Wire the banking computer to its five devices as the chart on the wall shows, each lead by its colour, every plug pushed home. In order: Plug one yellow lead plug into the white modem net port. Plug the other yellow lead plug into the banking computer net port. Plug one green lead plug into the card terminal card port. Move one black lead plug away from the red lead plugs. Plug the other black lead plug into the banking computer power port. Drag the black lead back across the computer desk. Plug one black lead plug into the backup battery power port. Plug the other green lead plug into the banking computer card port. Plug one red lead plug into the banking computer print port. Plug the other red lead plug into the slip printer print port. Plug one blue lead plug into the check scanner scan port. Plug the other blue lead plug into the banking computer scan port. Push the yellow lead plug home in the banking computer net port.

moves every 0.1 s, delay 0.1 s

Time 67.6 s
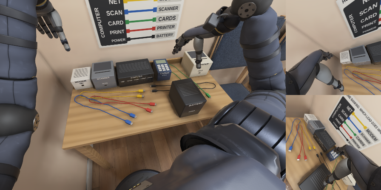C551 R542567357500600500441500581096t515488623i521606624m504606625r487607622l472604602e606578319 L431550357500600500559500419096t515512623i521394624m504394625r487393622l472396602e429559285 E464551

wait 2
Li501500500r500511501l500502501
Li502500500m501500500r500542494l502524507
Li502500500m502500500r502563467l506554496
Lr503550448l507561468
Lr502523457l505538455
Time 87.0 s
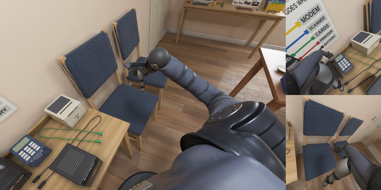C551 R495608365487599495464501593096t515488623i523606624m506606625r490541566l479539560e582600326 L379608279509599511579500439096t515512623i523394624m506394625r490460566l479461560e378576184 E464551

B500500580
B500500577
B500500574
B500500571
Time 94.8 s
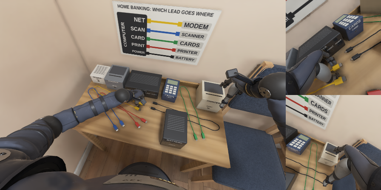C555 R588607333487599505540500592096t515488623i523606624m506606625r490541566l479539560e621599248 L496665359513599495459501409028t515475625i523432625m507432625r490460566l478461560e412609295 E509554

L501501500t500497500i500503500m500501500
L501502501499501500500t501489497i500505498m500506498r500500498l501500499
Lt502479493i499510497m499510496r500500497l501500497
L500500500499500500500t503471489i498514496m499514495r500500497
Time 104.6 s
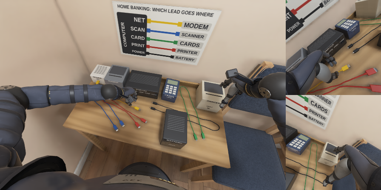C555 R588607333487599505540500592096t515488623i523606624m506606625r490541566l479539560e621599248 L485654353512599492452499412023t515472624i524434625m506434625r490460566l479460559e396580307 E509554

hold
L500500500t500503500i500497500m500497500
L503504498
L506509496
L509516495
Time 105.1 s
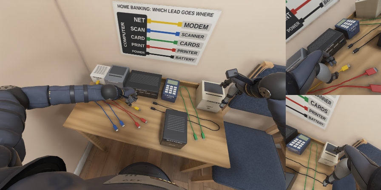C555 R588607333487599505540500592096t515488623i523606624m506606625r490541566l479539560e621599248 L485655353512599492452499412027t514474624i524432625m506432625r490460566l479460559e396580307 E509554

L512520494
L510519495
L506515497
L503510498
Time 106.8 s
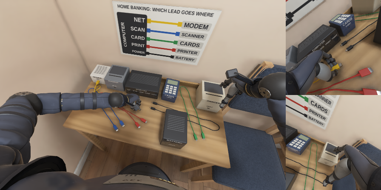C555 R588607333487599505540500592096t515488623i523606624m506606625r490541566l479539560e621599248 L490665350512599492452499412011t516465623i523438625m506439625r490460563l479460557e402588307 E509554

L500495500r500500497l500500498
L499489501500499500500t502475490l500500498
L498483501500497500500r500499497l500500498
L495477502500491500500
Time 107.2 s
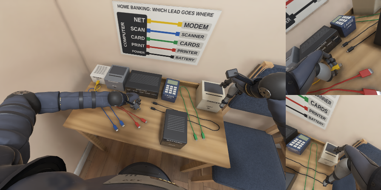C555 R588607333487599505540500592096t515488623i523606624m506606625r490541566l479539560e621599248 L490662350512599493454499411011t515465623i524439625m505439625r490460560l479460554e401587307 E509554

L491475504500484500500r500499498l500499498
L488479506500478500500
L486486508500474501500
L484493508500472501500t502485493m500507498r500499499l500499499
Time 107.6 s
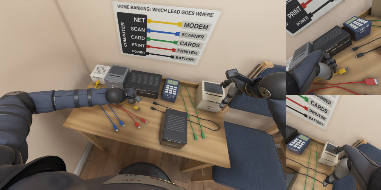C555 R588607333487599505540500592096t515488623i523606624m506606625r490541566l479539560e621599248 L486652353514599496479499402000t516452619i523445623m505448621r490459557l478459552e398586306 E509554

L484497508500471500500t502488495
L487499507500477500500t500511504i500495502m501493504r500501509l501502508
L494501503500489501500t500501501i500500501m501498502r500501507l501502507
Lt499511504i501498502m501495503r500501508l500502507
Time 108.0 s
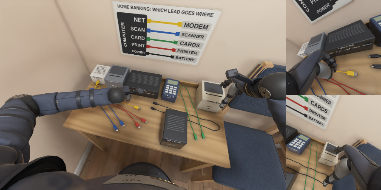C555 R588607333487599505540500592096t515488623i523606624m506606625r490541566l479539560e621599248 L480651356515599501514499401000t516453620i523444623m505448622r490459559l479459553e400589305 E509554

Lt500500501i500499500m500501500r500500502l500500501
L500500500500500500500t499509502i500497501m500495501r500500502l500500501
L500500500500502500500t500514501i500489500m500488500
L501500499501505500500t500515501m500487501
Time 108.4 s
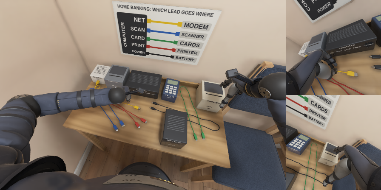C555 R588607333487599505540500592096t515488623i523606624m506606625r490541566l479539560e621599248 L479651356514599502517499401002t515460623i523442625m506444624r490460566l479461559e401590305 E509554

L503501499501511500500i500492500
L504502499500517500500
L504503499500521500500
L505503499500525500500
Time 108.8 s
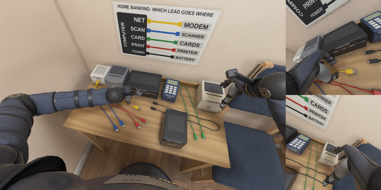C555 R588607333487599505540500592096t515488623i523606624m506606625r490541566l479539560e621599248 L481652356514599500496500400028t515474624i523431625m506431625r490460566l479461559e399588305 E509554

L505503499500524500500
L505502499500521499500
L504502499500516499500
L502501499500510500500
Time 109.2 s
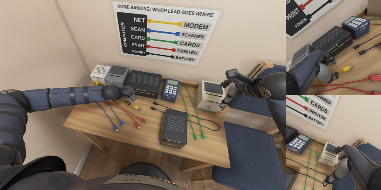C555 R588607333487599505540500592096t515488623i523606624m506606625r490541566l479539560e621599248 L483653355513599495463500407028t515475624i523431625m506431625r490460566l479461559e396583305 E509554

L501500499500505500500
hold
hold
L503505499
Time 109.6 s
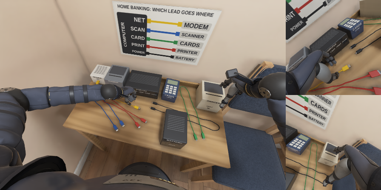C555 R588607333487599505540500592096t515488623i523606624m506606625r490541566l479539560e621599248 L484653355512599494457500410028t515475624i523431625m506431625r490460566l479461559e395581306 E509554

L506511497
L510517495
L513521494
L510520495
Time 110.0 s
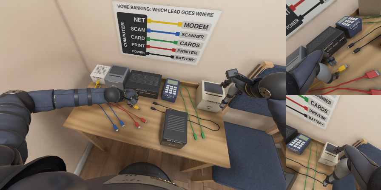C555 R588607333487599505540500592096t515488623i523606624m506606625r490541566l479539560e621599248 L487659353512599494457500410028t515475624i523431625m506431625r490460566l479461559e398584306 E509554

L506516497
L503510498
L502505499
L500502500
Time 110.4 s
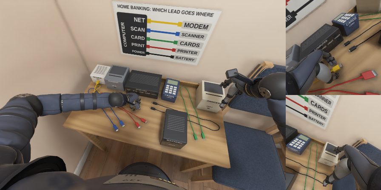C555 R588607333487599505540500592096t515488623i523606624m506606625r490541566l479539560e621599248 L490665352513599494457500410028t515475624i523431625m506431625r490460566l479461559e401589306 E509554

hold
hold
Lt500491500i500507500m500508500
L499501499t500497500i500503500m500501500
Lt501487497i500506499m500506498r500500498l500500499
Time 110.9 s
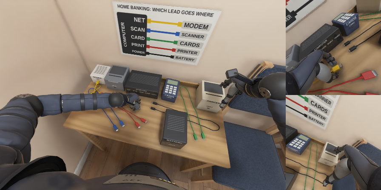C555 R588607333487599505540500592096t515488623i523606624m506606625r490541566l479539560e621599248 L489666352513599494457500410025t515473624i523433625m506433625r490460566l479461559e402590306 E509554

Lt502476491i499511496m500511495r500500497l500500497
Lt503469487i498515495m499516494l501500497
L500499501t503473488r500500497
Li498514495r500500497l501499498
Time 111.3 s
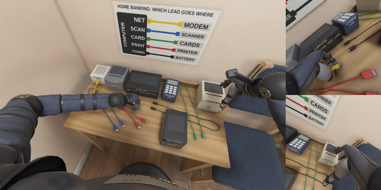C555 R588607333487599505540500592096t515488623i523606624m506606625r490541566l479539560e621599248 L489666352512599494457500410011t516464623i523437624m506438624r491460563l479461557e401590306 E509554

L500499500i498515495l500500498
L500496500r500500497l500500498
L499491500500499500500l500500498
L498484501500496500500r499500497l500499498
